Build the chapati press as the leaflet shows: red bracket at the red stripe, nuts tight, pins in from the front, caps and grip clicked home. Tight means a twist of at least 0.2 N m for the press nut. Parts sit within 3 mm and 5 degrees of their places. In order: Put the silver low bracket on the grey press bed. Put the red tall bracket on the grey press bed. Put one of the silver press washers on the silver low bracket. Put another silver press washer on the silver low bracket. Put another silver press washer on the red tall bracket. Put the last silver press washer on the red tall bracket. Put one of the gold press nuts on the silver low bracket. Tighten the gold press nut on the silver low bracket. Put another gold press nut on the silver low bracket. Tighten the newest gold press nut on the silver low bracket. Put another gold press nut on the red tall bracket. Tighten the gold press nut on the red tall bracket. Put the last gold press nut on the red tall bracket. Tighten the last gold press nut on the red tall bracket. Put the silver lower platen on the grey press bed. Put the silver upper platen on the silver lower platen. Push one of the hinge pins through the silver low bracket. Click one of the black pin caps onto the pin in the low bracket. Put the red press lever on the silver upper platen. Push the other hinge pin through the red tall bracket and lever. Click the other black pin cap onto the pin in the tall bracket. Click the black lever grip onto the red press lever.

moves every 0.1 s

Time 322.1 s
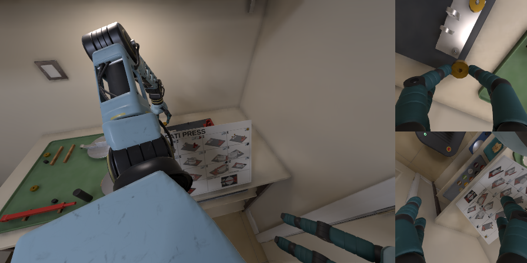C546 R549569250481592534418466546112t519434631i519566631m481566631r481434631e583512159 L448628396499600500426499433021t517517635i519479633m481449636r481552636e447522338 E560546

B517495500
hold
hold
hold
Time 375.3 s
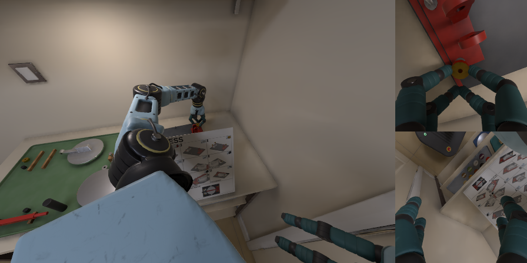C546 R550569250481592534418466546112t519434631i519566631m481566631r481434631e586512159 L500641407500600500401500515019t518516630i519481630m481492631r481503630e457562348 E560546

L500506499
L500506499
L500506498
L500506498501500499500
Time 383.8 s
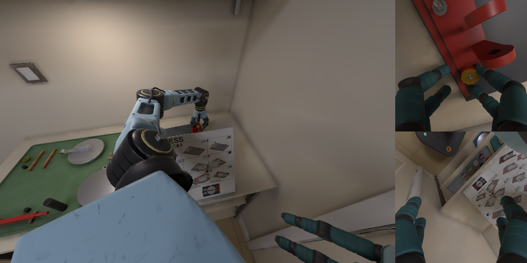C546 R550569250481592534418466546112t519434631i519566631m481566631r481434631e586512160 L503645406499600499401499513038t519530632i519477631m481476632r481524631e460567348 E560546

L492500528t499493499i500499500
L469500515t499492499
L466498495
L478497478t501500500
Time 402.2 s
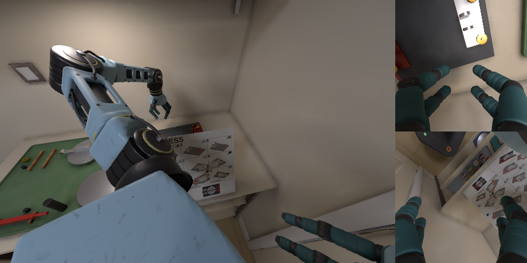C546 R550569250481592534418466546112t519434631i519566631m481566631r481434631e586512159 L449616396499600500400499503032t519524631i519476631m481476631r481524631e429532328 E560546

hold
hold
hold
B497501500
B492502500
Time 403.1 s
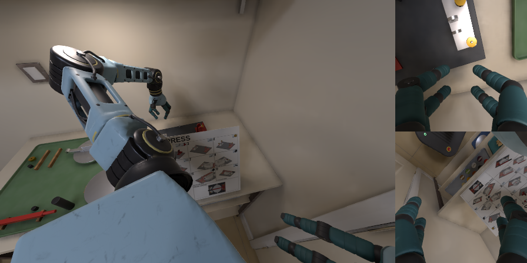C546 R549569250481592534418466546112t519434631i519566631m481566631r481434631e585512159 L449616396499600500400499503032t519524631i519476631m481476631r481524631e428532328 E560546

B460510500
B455512499
B450513499
B446515500
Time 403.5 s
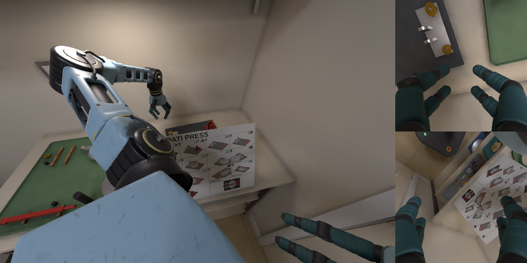C546 R549569250481592534418466546112t519434631i519566631m481566631r481434631e585512159 L449616396499600500400499503032t519524631i519476631m481476631r481524631e428532328 E560546

B441516500
B437517499
L499500499 B434517499
B431518500
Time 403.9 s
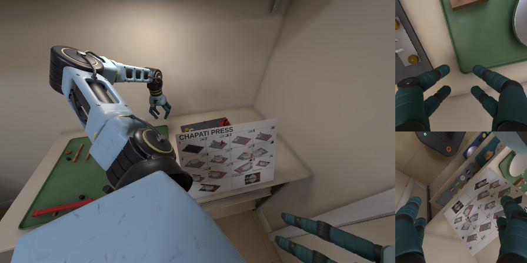C546 R549569250481592534418466546112t519434631i519566631m481566631r481434631e586512159 L449617396499600500400499503032t519524631i519476631m481476631r481524631e428532328 E560546

B429519500
B427520499
B426520499
B425520500
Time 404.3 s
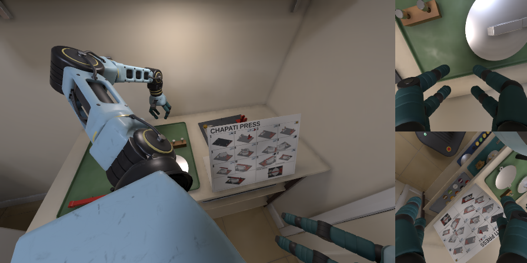C546 R550569250481592534418466546112t519434631i519566631m481566631r481434631e586512159 L449617396499600500400499503032t519524631i519476631m481476631r481524631e428532329 E560546

B425520500
B426520499
B427519499
B429519500
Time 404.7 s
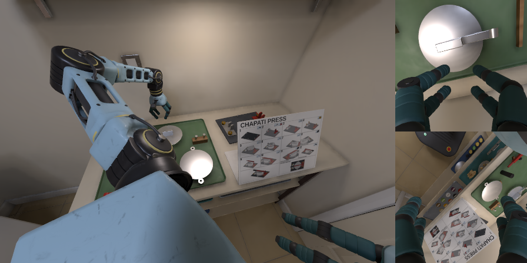C546 R550569250481592534418466546112t519434631i519566631m481566631r481434631e586512159 L449617396500600500400500503032t519524631i519476631m481476631r481524631e429532329 E560546

B431519500
B433518499
B436517499
B440516500
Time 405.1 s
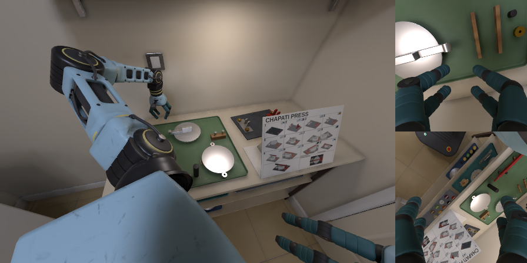C546 R550569250481592534418466546112t519434631i519566631m481566631r481434631e586512159 L449617396500600500400500503032t519524631i519476631m481476631r481524631e429532328 E560546

B445515500
B450513500
B455512500
B460511500
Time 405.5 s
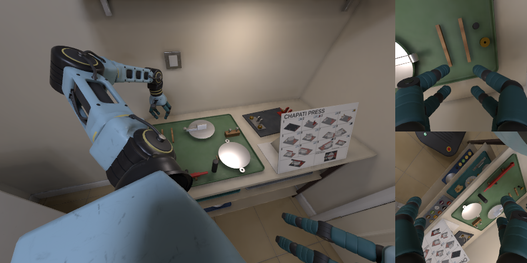C546 R550569250481592534418466546112t519434631i519566631m481566631r481434631e587512159 L450617396500600500400500503032t519524631i519476631m481476631r481524631e429532329 E560546

B465509499
B471507499
B477506500
B484505500
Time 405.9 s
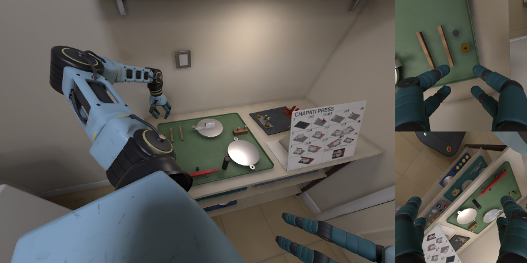C546 R550569250481592534418466546112t519434631i519566631m481566631r481434631e587512160 L450617396500600500400500503032t519524631i519476631m481476631r481524631e429532329 E560546

B491503500
hold
hold
hold
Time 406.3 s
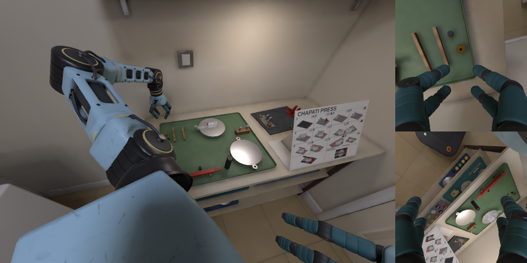C546 R550569250481592534418466546112t519434631i519566631m481566631r481434631e586512159 L449617396500600500400500503032t519524631i519476631m481476631r481524631e429532328 E560546

hold
hold
L498501498500514500500
L498502497500528500500
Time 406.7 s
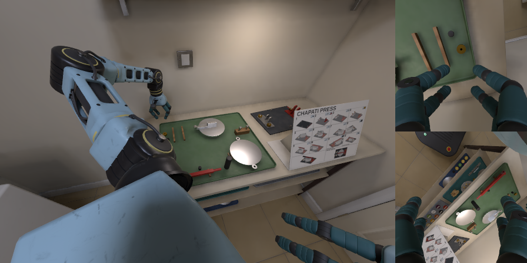C546 R550569250481592534418466546112t519434631i519566631m481566631r481434631e586512160 L449617396499600500400499506032t519524631i519476631m481476631r481524631e429532329 E560546

L499503496500540500500
L498503496500543500500
L498504496500544500500
L498504496500544500500
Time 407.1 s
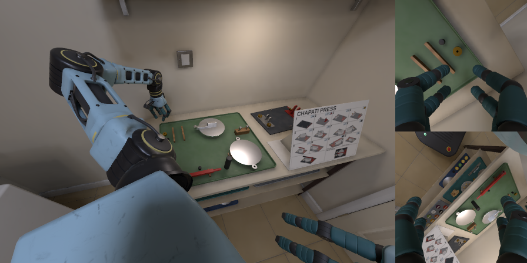C546 R550569250481592534418466546112t519434631i519566631m481566631r481434631e586512159 L449618395499600500414500551032t519524631i519476631m481476631r481524631e428533328 E560546

L498504496500544500500e495506497
L498504496500544500500
L498504496500544500500
L498503496500544500500
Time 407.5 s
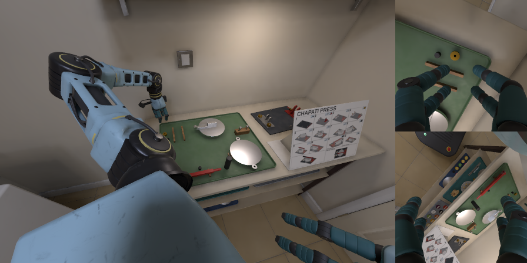C546 R550569250481592534418466546112t519434631i519566631m481566631r481434631e586512159 L448620394500600500450500586032t519524631i519476631m481476631r481524631e426534327 E560546

L498503496500544500500
L498503496500544499500
L498504496500544500500
L498504496500544500500e496506497
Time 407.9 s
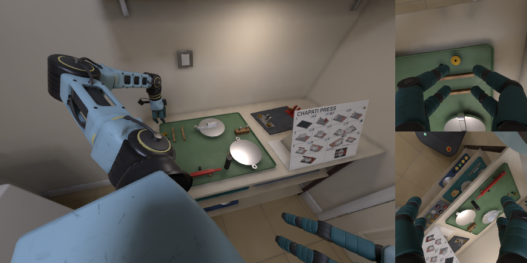C546 R550569250481592534418466546112t519434631i519566631m481566631r481434631e586512159 L448621394500600500499500600032t519524631i519476631m481476631r481524631e426535327 E560546

L498504496500544500500
L498503496500544500500
L498504495500544500500
L498503495500544500500
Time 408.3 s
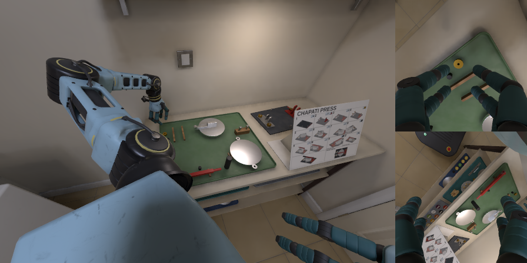C546 R550569250481592534418466546112t519434631i519566631m481566631r481434631e586512159 L447623393500600500548500588032t519524631i519476631m481476631r481524631e425537326 E560546

L498504496500544499500
L498504496500544499500
L497504496500544500500e496505497
L498503496501544500500e496506498
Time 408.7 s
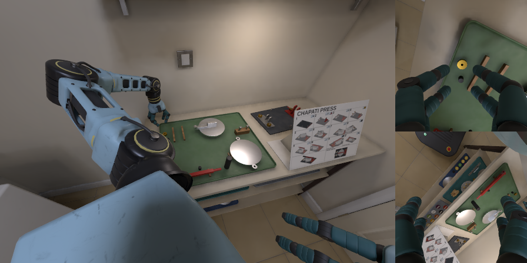C546 R550569250481592534418466546112t519434631i519566631m481566631r481434631e586512159 L446624392500600500585500553032t519524631i519476631m481476631r481524631e424538326 E560546

L498503496501544500500e496505497
L498504496500544500500e498504499
L497504495500544500500e497505498
L497504495500544500500
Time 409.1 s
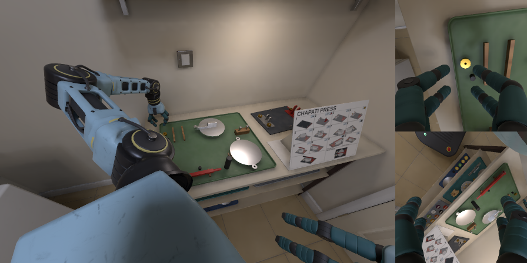C546 R550569250481592534418466546112t519434631i519566631m481566631r481434631e586512159 L446626391500600500600500505032t519524631i519476631m481476631r481524631e423539325 E560546

L498503496500544500500
L498504496500544500500
L498503496500543500500
L498504496500543500500
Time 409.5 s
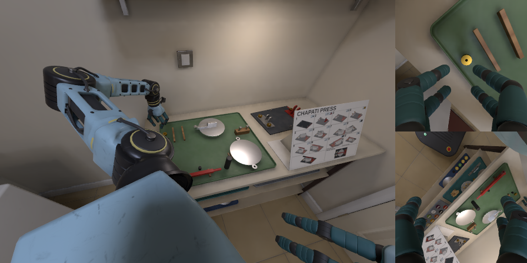C546 R550569250481592534418466546112t519434631i519566631m481566631r481434631e586512159 L445627390500600500590500455032t519524631i519476631m481476631r481524631e422540324 E560546

L497503496500544500500
L497504496500544500500e497506498
L497504496500544500500
L498504496500541500500
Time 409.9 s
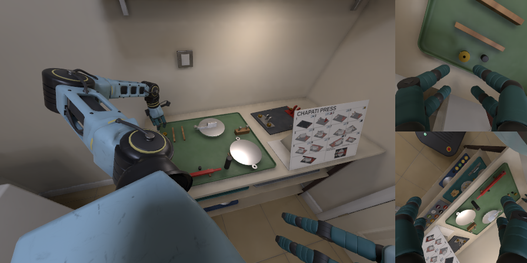C546 R550569250481592534418466546112t519434631i519566631m481566631r481434631e586512159 L444629389500600500557500418032t519524631i519476631m481476631r481524631e421541323 E560546

L498502497500530500500
hold
hold
hold
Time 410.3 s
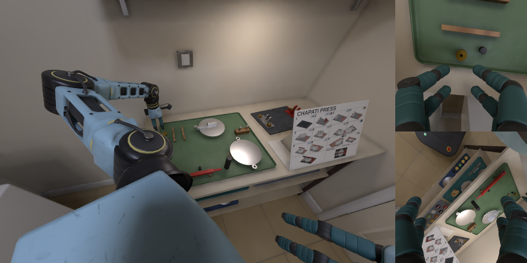C546 R550569250481592534418466546112t519434631i519566631m481566631r481434631e586512159 L444630388500600500533500406032t519524631i519476631m481476631r481524631e421542323 E560546

hold
L501521499
L502540499500500499500
L501546499
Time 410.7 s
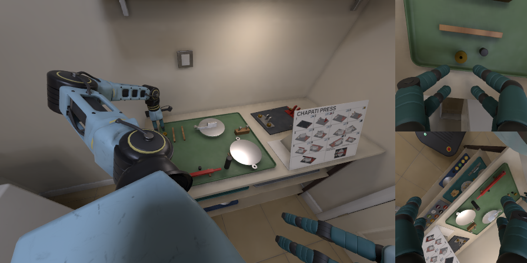C546 R550569250481592534418466546112t519434631i519566631m481566631r481434631e586512160 L444635388500600500533500406032t519524631i519476631m481476631r481524631e422543325 E560546

L500536499
L500520499
L499509498
hold
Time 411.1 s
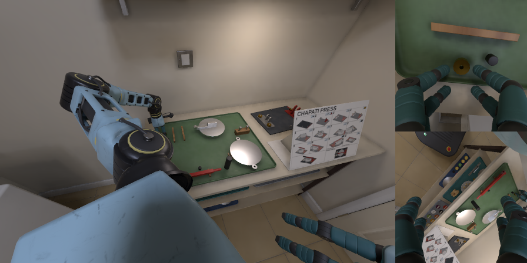C546 R550569250481592534418466546112t519434631i519566631m481566631r481434631e586512159 L445645388501600500533499406032t519524631i519476631m481476631r481524631e425546328 E560546

hold
L500499499
hold
L500501499
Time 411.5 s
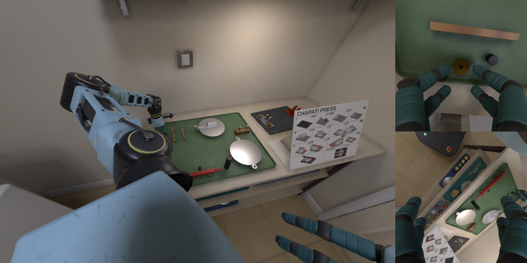C546 R550569250481592534418466546112t519434631i519566631m481566631r481434631e586512159 L444645388500600500533500406032t519524631i519476631m481476631r481524631e425546329 E560546

L500503499
L500507499501500501500
L500509499
L500510500r500501501
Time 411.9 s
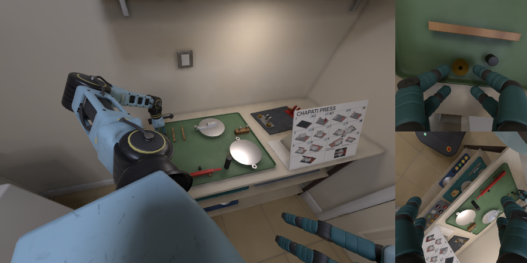C546 R550569250481592534418466546112t519434631i519566631m481566631r481434631e586512160 L444646389500600500533500406032t519524631i519476631m481476631r481522629e425546330 E560546

L499510501r500502502
Lr500503503
Lr500504504
Lr500505504
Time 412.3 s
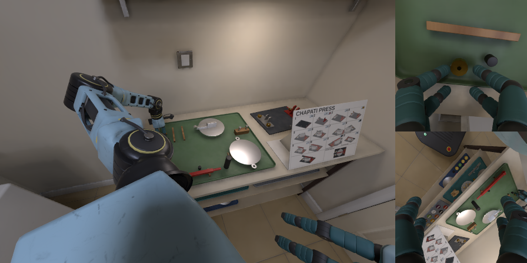C545 R550569251481592534418466546112t519434631i519566631m481566631r481434631e586512161 L444646389499600499533500406032t519524631i519476631m481476631r481521629e425547331 E560546

Lr500505505
Lt500495500i500504500m500505500r500501504
Lr500500502
Lt500495500i500504500r500499502
Lt500495500i500504500m500504500r500498502
